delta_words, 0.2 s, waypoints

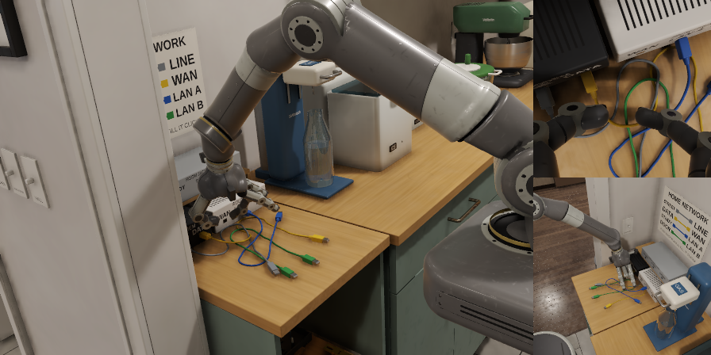R -166 594 1182, -10 94 32, 90 -6 43, 28, tips 0 -27 158, 30 124 157, 0 25 160, -30 124 157. Base. Camera 662, -4 38 92, 99 10 0

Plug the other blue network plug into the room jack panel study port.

R right 17 down 3 away 12 cw 9 open 1t500500500i500501499m500500500r500500500 B500500500
